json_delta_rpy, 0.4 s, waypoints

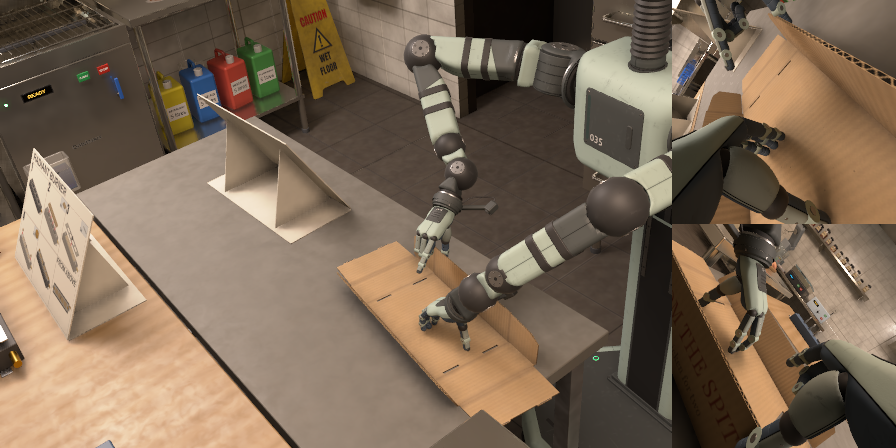R 462 -143 78, 32 14 -94, 86 38 35, 62, tips 14 -12 103, 12 89 104, 6 36 62, -8 34 55. L 520 -5 14, 1 0 -100, -17 99 -1, 81, tips 13 8 104, 18 -88 105, 3 -88 105, -11 -88 102. Base. Camera 1104 931 1090, -31 -76 -58, -87 46 -14

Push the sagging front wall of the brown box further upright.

{"right": {"position": {"x": 50.6, "y": 0.0, "z": -15.3}, "rotation": {"roll": -3.9, "pitch": 8.8, "yaw": -1.0}, "grip": 0.62, "thumb": {"thumb_x": -2.1, "thumb_y": 2.4, "thumb_z": 1.0}, "index": {"index_x": -0.1, "index_y": 0.2, "index_z": 0.4}, "middle": {"middle_x": 0.0, "middle_y": 0.0, "middle_z": -0.1}, "ring": {"ring_x": -0.4, "ring_y": 0.1, "ring_z": 0.8}}, "left": {"position": {"x": -0.9, "y": 5.1, "z": -11.2}, "rotation": {"roll": 2.2, "pitch": 1.0, "yaw": 0.5}, "thumb": {"thumb_x": -0.1, "thumb_y": 0.0, "thumb_z": 0.0}, "index": {"index_x": -0.1, "index_y": 0.6, "index_z": 0.3}, "middle": {"middle_x": -1.2, "middle_y": 4.4, "middle_z": 1.9}, "ring": {"ring_x": 0.3, "ring_y": 0.3, "ring_z": -0.2}}, "base": {"forward": 0.2, "left": -0.1, "turn_left": 0.0}}
